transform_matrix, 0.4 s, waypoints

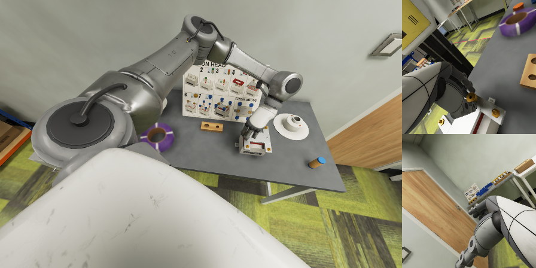R 379 -479 325, 94 30 -17, 31 -95 6, 104, tips 9 -10 133, 25 112 135, 7 113 135, -11 113 131. L 501 81 120, 0 -1 -100, 100 -9 0, 17, tips 16 -33 134, 26 -67 135, 6 -66 135, -11 -44 69. Base. Head 38 57. Camera 110 41 618, 43 34 -84, 62 -79 0
right matrix: 0.145 0.312 0.939 0.379 0.114 -0.948 0.297 -0.479 0.983 0.064 -0.174 0.325; gripper: 0.104; thumb: 0.009 -0.010 0.133; index: 0.025 0.112 0.135; middle: 0.007 0.113 0.135; ring: -0.011 0.113 0.131
left matrix: 0.094 0.996 0.002 0.501 0.995 -0.094 -0.010 0.081 -0.010 0.003 -1.000 0.120; gripper: 0.017; thumb: 0.016 -0.033 0.134; index: 0.026 -0.067 0.135; middle: 0.006 -0.066 0.135; ring: -0.011 -0.044 0.069
base: 0.000 0.000 0.000
head: 0.664 0.987

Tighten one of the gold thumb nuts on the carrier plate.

right matrix: 0.144 0.313 0.939 0.378 0.116 -0.948 0.298 -0.479 0.983 0.066 -0.172 0.326
left matrix: 0.800 0.600 0.000 0.501 0.600 -0.800 -0.001 0.081 -0.001 0.001 -1.000 0.120; gripper: 0.002; thumb: 0.017 -0.051 0.128; index: 0.024 -0.058 0.132; middle: 0.006 -0.057 0.131; ring: -0.011 -0.044 0.064
base: 0.001 0.000 0.000
head: 0.662 0.987
